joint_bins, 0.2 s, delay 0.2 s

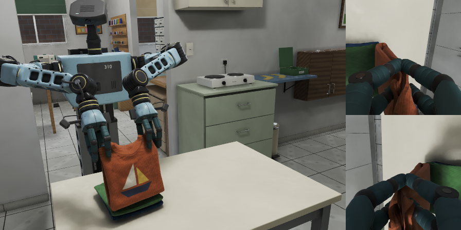R joints 104 34 -107 88 75 -61 -122, 640 -142 216, 53 3 -85, -84 -4 -53, 0, tips 19 -1 131, 19 7 133, -19 8 133, -19 -11 132. L joints 106 11 -112 76 -101 64 72, 633 26 212, 52 2 -85, 85 4 52, 0, tips 18 2 131, 19 -7 133, -19 -12 133, -19 9 132. Torso joints 708. Base. Camera 1422 -300 548, -86 43 -27, 46 89 -4

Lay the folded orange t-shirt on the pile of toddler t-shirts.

127 136 123 147 106 132 148 0 128 128 128 128 128 128 128 128 128 128 128 128 130 133 122 148 110 125 152 0 128 128 128 128 128 128 128 128 128 128 128 128 128 128 128 128
